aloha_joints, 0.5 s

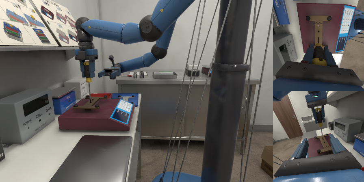R joints 38 8 67 83 -103 74, 472 -252 211, 40 91 -6, 91 -40 0, 70. L joints -33 38 64 0 -102 100, 556 -101 238, 0 0 -100, -91 40 0, 32. Torso joints 831. Base. Camera 463 740 363, -16 -96 -25, -99 17 -1
[-0.584, 0.667, 1.109, 0.004, -1.775, 1.739, 0.35, 0.670, 0.144, 1.169, 1.444, -1.800, 1.290, 0.75, 0.831, 0.000, 0.000, 0.000]

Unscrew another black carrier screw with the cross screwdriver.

[-0.586, 0.664, 1.131, -0.002, -1.794, 1.022, 0.00, 0.670, 0.144, 1.169, 1.444, -1.800, 1.290, 0.75, 0.831, 0.000, 0.000, 0.000]
